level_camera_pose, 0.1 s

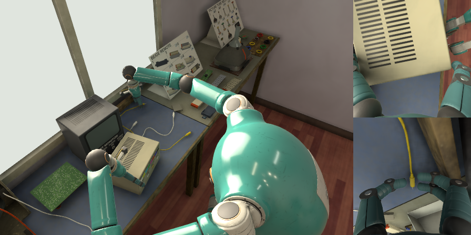R -218 945 1057, 8 99 12, -44 -7 90, 19, tips 0 -19 129, 12 18 130, -12 18 130. L -207 863 546, 20 90 38, 82 6 -57, 126, tips 0 90 136, 12 -105 126, -12 -106 125. Base. Camera 967, 0 71 71, 100 0 0
R445736514508599512456493590019t500500500i500500500m500500500 L448716387520590538582506443126t500500500i500500500m500500500 B500500500

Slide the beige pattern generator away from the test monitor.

R446736514508599512456493590019i500500499m500500499 L452718385524591535581502441126i500514510m500511509
